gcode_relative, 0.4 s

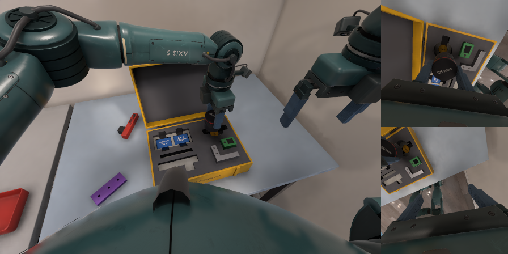R 301 -269 273, 0 -1 -100, 0 -100 1, 110. L 442 -106 137, -1 0 -100, -98 -19 1, 54. Base. Head -5 50. Camera 106 -7 506, 63 -5 -77, -8 -100 0

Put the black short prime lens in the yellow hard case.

T2 G91 G1 X8.7 Y-12.8 Z-24.1 A0.0 B0.0 C0.0 S43.2
